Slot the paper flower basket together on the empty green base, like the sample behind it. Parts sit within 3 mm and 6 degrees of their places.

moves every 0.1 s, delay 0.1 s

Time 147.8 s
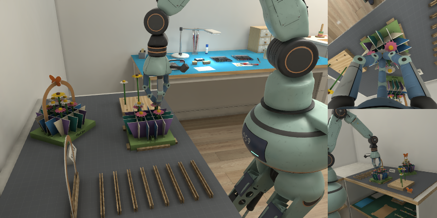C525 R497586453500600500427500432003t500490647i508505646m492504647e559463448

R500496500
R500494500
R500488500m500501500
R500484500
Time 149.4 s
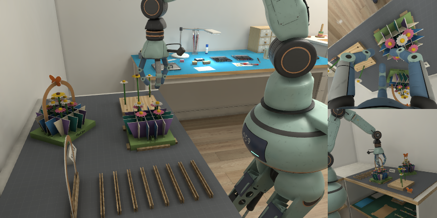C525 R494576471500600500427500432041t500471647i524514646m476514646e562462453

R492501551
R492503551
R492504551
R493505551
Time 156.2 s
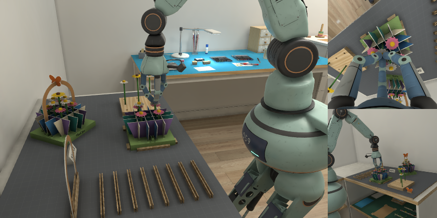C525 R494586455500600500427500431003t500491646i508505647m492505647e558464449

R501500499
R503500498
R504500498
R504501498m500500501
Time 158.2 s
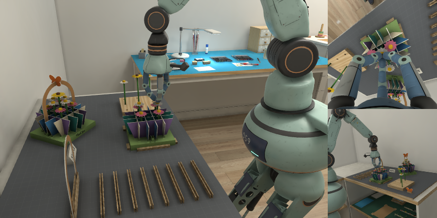C525 R496584453500600500427500431003t500490646i508505647m492505646e560462448

R501490500
R500496500
hold
hold
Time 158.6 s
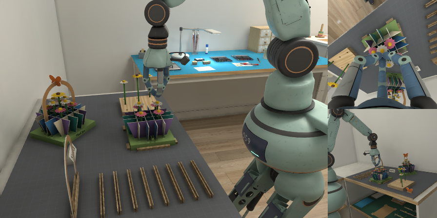C525 R497580453500600500427500431003t500491647i508505647m492505647e563461448

R499496508t500495500i504502500m496503500
R498492518t500483500i515508500m485508500
R495492531t500481500i516509500m483509500
R494494541
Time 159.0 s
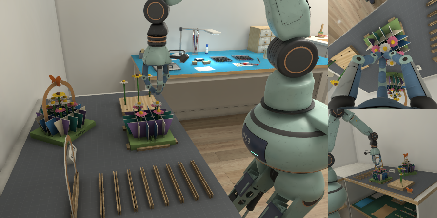C525 R496578457500600500427500431013t500485647i512507647m488507647e564461449

R493497548i507504500m493504500
R492499550i503502500
R492500552
R492501551
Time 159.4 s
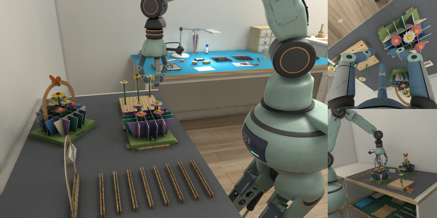C525 R493576477500600500427499431041t500471647i525514647m475514647e560463455

R492502551
R492503552
R492505550
R493506550
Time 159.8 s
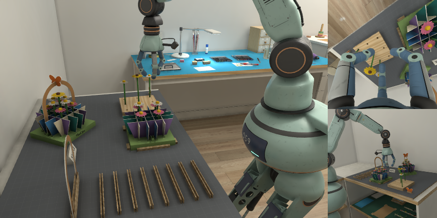C525 R490577500500600499427499431042t500471647i525514647m475514647e554467464

R493508550
R492511549
R493515542
R495518532
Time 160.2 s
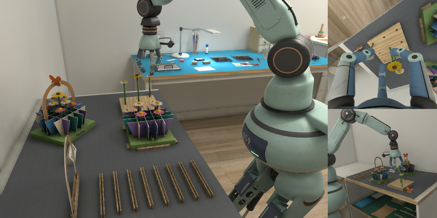C525 R488580522500600499427499431042t500471647i525514647m475514647e547474476

R497520518
R499522506
R500520501
R500516499
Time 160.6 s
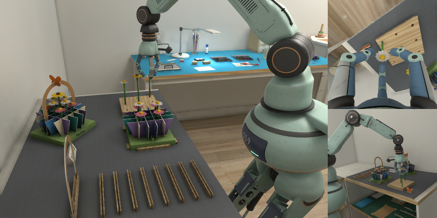C525 R486589531500600500427499431042t500471647i525514647m475514647e543481483

R500508500
R500503500
hold
hold
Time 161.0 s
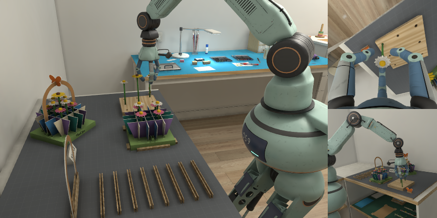C525 R486594531499600500427500431042t500471647i525514647m475514647e541483484

R501500499t500506500i496498500m505497500
hold
R501500500t500506500i496498500m505497500
Rt500502500m502499500
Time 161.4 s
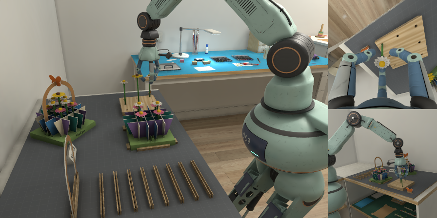C525 R486594531499600500427500431035t500475647i523513647m478513647e541482484

Rt500505498i495497498m506497498
Rt500501500i497498500m502499500
hold
Ri500500501
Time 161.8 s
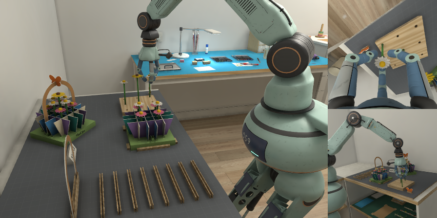C525 R487594531499600500427500431025t500480646i519511646m482510646e542482484

hold
hold
hold
R500499500
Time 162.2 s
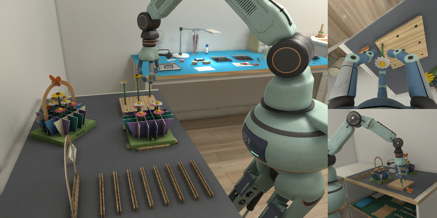C525 R487594531499600500427500431027t500478647i519511647m481510647e542482484

R500494500
R500489500
R500483500
R500479498
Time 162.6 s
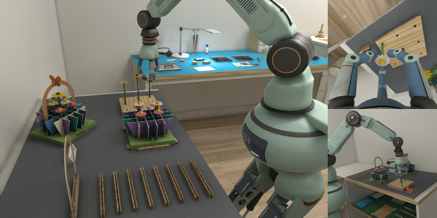C525 R487591531499600500427500431027t500478647i519511647m481510647e542481483

R501479489
R501480478
R501480465500499500500
R500480456
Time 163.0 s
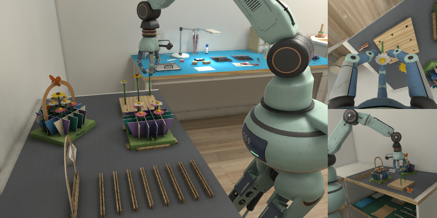C525 R487582526499600500427500431027t500478647i519511647m481510647e546476479

R501481452500499499500
R501483452
R501484451499499500500
R501484450499499500500
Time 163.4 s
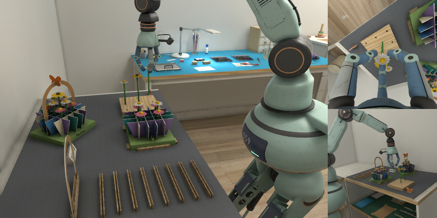C525 R487574506500600501428501430027t500478647i519511647m481510647e552469467

R501485450
R501486451499499499500
R501487450
R501488450499499500500
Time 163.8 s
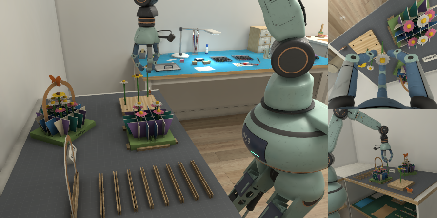C525 R487567484500600501429501429027t500478647i519511647m481510647e559464457

R502490455499499500500
R501493460
R500498472
R500502483
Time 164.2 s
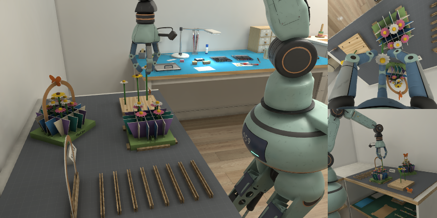C525 R487563464500600501430501429027t500478647i519511647m481510647e563461451

R500502492499499500500
hold
R500500500
hold
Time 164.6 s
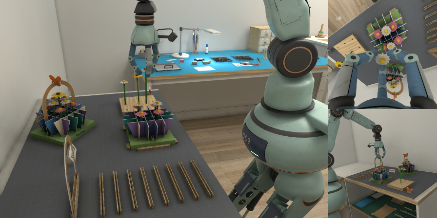C525 R487563459500600500431500428027t500478647i519511647m481510647e564461450

hold
hold
hold
R500509501
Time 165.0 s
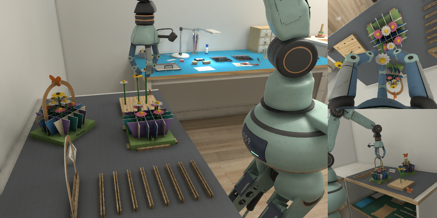C525 R487563459500600500431500428027t500478647i519511647m481510647e564461450

R500519501
R500528500
R500533500
R500534500
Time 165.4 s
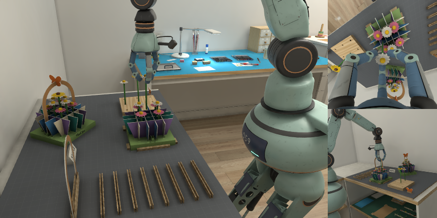C525 R487571459500600500431500428027t500478647i519511647m481510647e560463450

R500531500
R501524499
R500515499
R500510500
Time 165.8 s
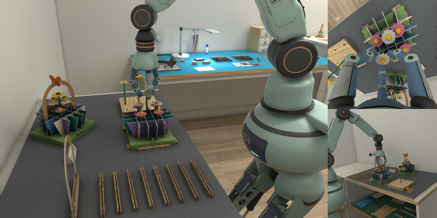C525 R487584459501600500431500428027t500478647i519511647m481510647e553466450

R501509500
R503509499
R504508497
R502505498
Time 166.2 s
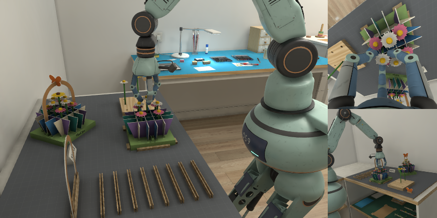C525 R488589459500600500431500428027t500478647i519511647m481510647e551467451

hold
R500500500
hold
hold
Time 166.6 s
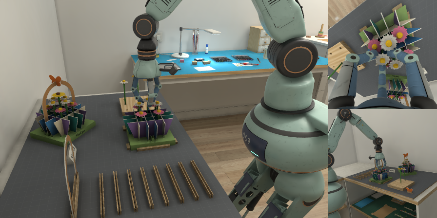C525 R488590459500600500431500428027t500478647i519511647m481510647e551468450

Rt500495500i504502500m496503500
hold
hold
Ri502501500
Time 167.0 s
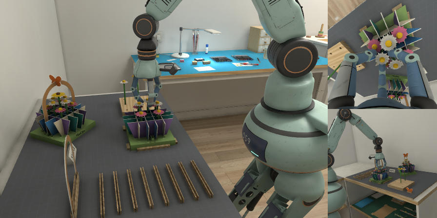C525 R488590459500600500431500428033t500475647i521512647m479512647e551468450

hold
hold
R501500499
hold
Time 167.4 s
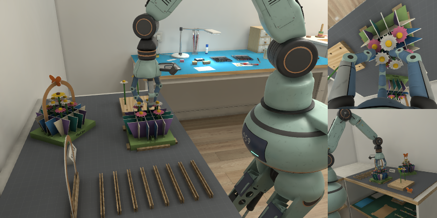C525 R488590459500600500431500428037t500474647i523513647m478513647e551468450

hold
hold
hold
hold
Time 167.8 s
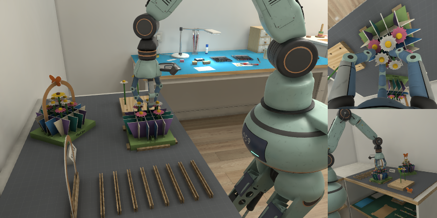C525 R488590458500600500431500428037t500474647i523513647m477513647e551468450

R498500501
R495500502
R495500503
R495500503
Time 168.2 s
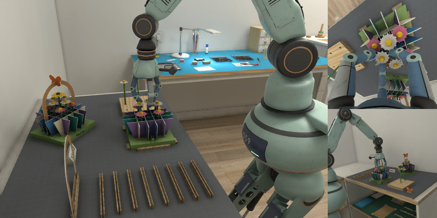C525 R487590459500600500431500428037t500474647i523513647m477513647e550468450

R496500502
hold
R499500500
hold
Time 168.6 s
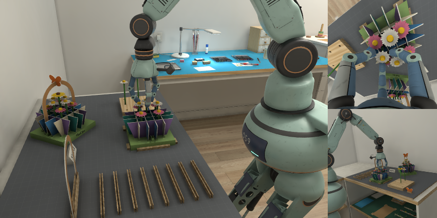C525 R486590460500600500431500428037t500474647i523513647m477513647e549469451

hold
R500499500t500497500i502502500m497501500
R500497500
R500494500i502501500
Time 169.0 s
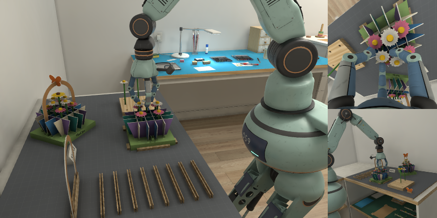C525 R486590460500600500431500428038t500473647i523513647m477513647e549469451

R500492501
R499487503
R496482507500499500500
R490483519500496500500
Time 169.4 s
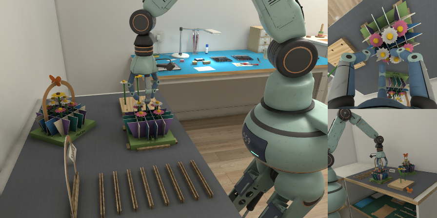C525 R486586460500600500431500428042t500471647i525514647m475514647e551467451

R483486532500493499500
R478490541500491499500
R475491547501489500500
R475493548501489501500
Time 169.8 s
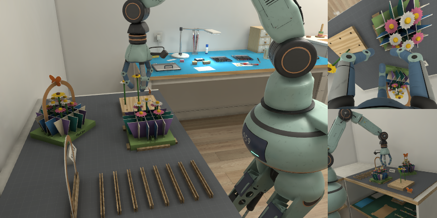C525 R479579473501600499438500422042t500471647i525514647m475514647e549469455

R475495548501489501500
R475497548501489500500
R475499547500490500500
R477502542500491501500
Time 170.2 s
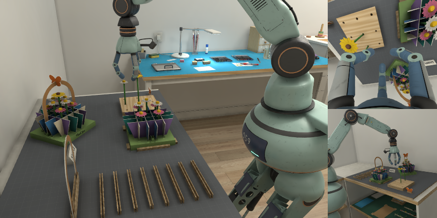C525 R468577494501600500452500412042t500471647i525514647m475514647e541476465

R482506534501492501500
R489514521501495501500
R495523509
R498527502
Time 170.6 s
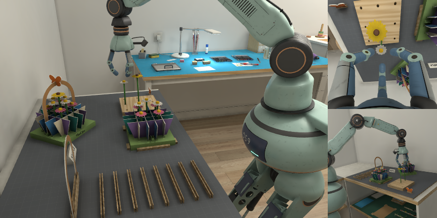C525 R461580509500600500463500407042t500471647i525514647m475514647e533486473

R499527500500499500500
R500523500
R500517500
R500510499
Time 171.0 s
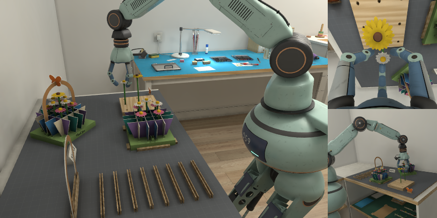C525 R460591510500600500464500407042t500471647i525514647m475514647e530490475

hold
hold
hold
R500492501
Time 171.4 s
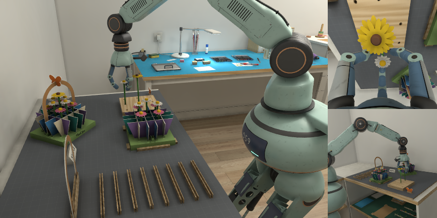C525 R460594510500600500464500407042t500471647i525514647m475514647e529491475

R500483500
R501478500
R501479500
R500486500
